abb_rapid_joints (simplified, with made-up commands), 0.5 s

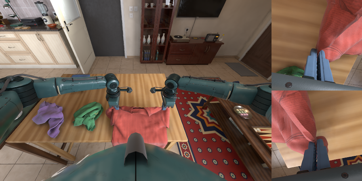R joints 73 38 -94 92 76 -76 -34, 472 -173 919, 0 1 -100, 100 1 0, 4. L joints 77 29 -99 89 78 -74 -28, 475 115 920, 0 0 -100, -100 0 0, 3. Torso joints 501. Base. Head 0 45. Camera 111 0 1432, 71 0 -71, 0 -100 0
T_ROB_R: MoveAbsJ [73.4,38.4,-93.9,92.4,76.4,-76.1,-34.2], v10, fine, tool0;
T_ROB_R: g_MoveTo 3.7;
T_ROB_L: MoveAbsJ [77.1,29.1,-99.0,89.1,78.4,-74.4,-27.6], v10, fine, tool0;
T_ROB_L: g_MoveTo 3.2;
Set_torso [501.3];
Set_base [0.0,0.0,0.0];
Set_head [0.0,45.1];

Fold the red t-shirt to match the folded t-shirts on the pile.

T_ROB_R: MoveAbsJ [71.5,30.5,-92.8,74.7,77.5,-73.6,-44.1], v150, fine, tool0;
T_ROB_R: g_MoveTo 6.0;
T_ROB_L: MoveAbsJ [74.3,21.9,-97.8,70.8,80.0,-72.1,-38.6], v150, fine, tool0;
T_ROB_L: g_MoveTo 0.0;
